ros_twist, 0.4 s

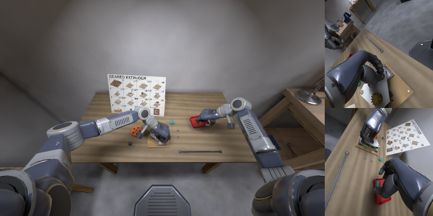R 480 -252 127, 0 0 -100, 34 94 0, 10, tips 17 29 107, 18 65 108, 6 43 74, -10 40 66, -21 39 60. L 413 2 69, 0 1 -100, 28 96 1, 17, tips 15 -30 124, 24 -62 125, 7 -62 125, -10 -42 56, -22 -41 51. Base. Head 0 50. Camera 111 0 733, 64 0 -77, 0 -100 0

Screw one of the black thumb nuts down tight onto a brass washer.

right_twist: {linear: {x: 0.000, y: -0.001, z: 0.000}, angular: {x: 0.00, y: 0.00, z: 0.00}}
right_gripper: {position: 0.010}
right_thumb: {thumb_x: 0.000, thumb_y: 0.000, thumb_z: 0.000}
right_index: {index_x: 0.000, index_y: 0.000, index_z: 0.000}
right_middle: {middle_x: 0.000, middle_y: 0.000, middle_z: 0.000}
right_ring: {ring_x: 0.000, ring_y: 0.000, ring_z: 0.000}
right_little: {little_x: 0.000, little_y: 0.000, little_z: 0.000}
left_twist: {linear: {x: 0.000, y: 0.002, z: -0.003}, angular: {x: -0.03, y: 0.00, z: -1.97}}
left_gripper: {position: 0.002}
left_thumb: {thumb_x: 0.000, thumb_y: 0.000, thumb_z: 0.000}
left_index: {index_x: 0.000, index_y: 0.000, index_z: 0.000}
left_middle: {middle_x: 0.000, middle_y: 0.000, middle_z: 0.000}
left_ring: {ring_x: 0.000, ring_y: 0.000, ring_z: 0.000}
left_little: {little_x: 0.000, little_y: 0.000, little_z: 0.000}
cmd_vel: {linear: {x: 0.000, y: 0.000}, angular: {z: 0.000}}
head: {pan: 0.00, tilt: 0.00}
